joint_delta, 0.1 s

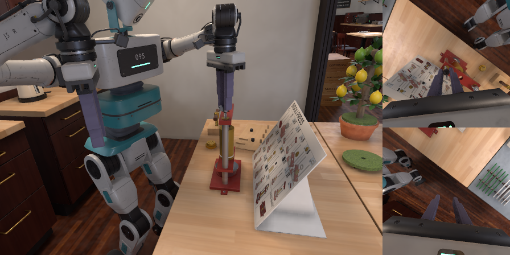R joints 119 72 -95 102 104 -110 -18, 400 -395 349, 0 0 -100, 77 -64 0, 42. L joints 104 3 -86 62 100 -101 -55, 514 -10 319, 0 0 -100, -91 42 0, 21. Torso joints 359. Base. Camera 850 -665 571, -54 74 -41, 82 56 -6

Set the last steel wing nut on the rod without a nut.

L498501499502498502501479 B500500500
